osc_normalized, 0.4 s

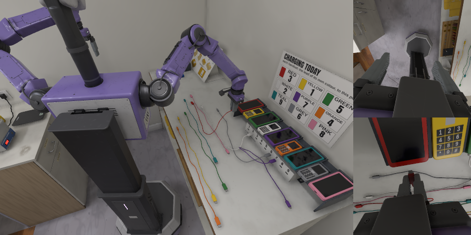R 311 -626 115, 0 0 -100, -95 -32 0, 11. L 388 172 488, 0 0 -100, 0 -100 0, 94. Base. Camera -519 -354 828, 73 7 -67, 2 -100 -9

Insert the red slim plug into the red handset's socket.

[-0.001, -0.003, -0.002, 0.000, 0.000, 0.000, 1.00, 0.000, 0.000, 0.000, 0.000, 0.000, 0.000, -1.00, 0.000, 0.000, 0.000]
